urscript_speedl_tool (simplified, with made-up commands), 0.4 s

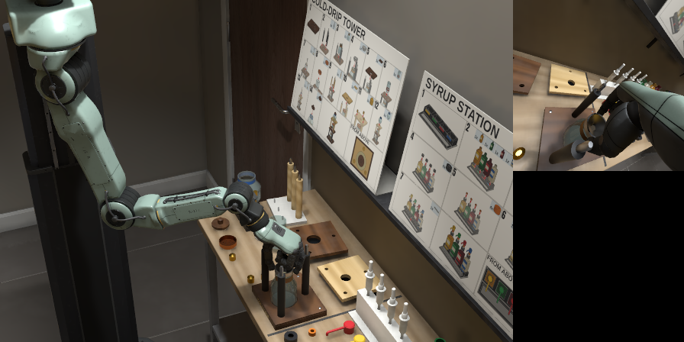R 64 1379 1665, 0 100 0, 97 0 -25, 33, tips 19 21 149, 19 90 150, 8 54 76, -14 51 68. Base. Camera 1520, -1 54 84, 100 1 0

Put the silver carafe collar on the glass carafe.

speedl(in_tool([0.000, 0.000, 0.000, 0.00, 0.00, 0.00]), a=5)
rq_move(166)
set_thumb([0.000, -0.014, 0.000])
set_index([0.000, 0.018, 0.000])
set_middle([0.000, -0.002, 0.014])
set_ring([0.000, -0.005, 0.013])
set_base([0.000, 0.000, 0.000])
